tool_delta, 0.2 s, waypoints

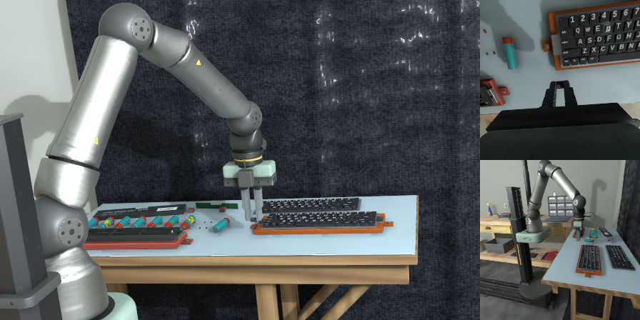R -19 492 1558, 0 100 0, 97 0 -26, 14. Camera 548, -2 23 97, 99 10 0

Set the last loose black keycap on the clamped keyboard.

R522523500499500544497
